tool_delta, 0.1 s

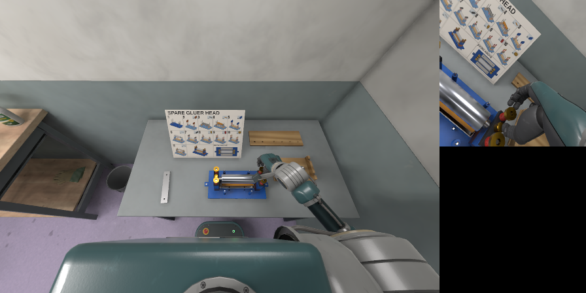R 195 637 251, 1 100 -1, -13 1 99, 34, tips 15 22 124, 24 71 126, 7 72 125, -10 40 66, -22 39 60. Base. Head 0 60. Camera 797, 0 86 51, 100 0 0

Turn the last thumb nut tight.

R501501499500501453480t500511500i500492500m500489500r500500500l500500500 B500500500
